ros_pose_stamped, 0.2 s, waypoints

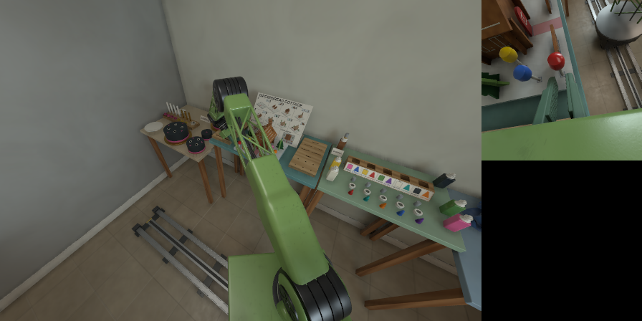R 911 156 893, -42 -57 -70, -80 59 0, 16. Base. Camera 21 189 1633, 70 -5 -71, -7 -100 0
pose: {position: {x: 0.9108, y: 0.1559, z: 0.8925}, orientation: {x: 0.416, y: -0.823, z: 0.174, w: 0.346}}
gripper: {position: 0.0160}
base: {forward: 0.0000, left: 0.0000, turn_left: 0.000}

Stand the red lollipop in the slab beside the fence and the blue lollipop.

pose: {position: {x: 0.9181, y: 0.1644, z: 0.9087}, orientation: {x: 0.439, y: -0.814, z: 0.169, w: 0.340}}
base: {forward: 0.0001, left: 0.0001, turn_left: 0.000}
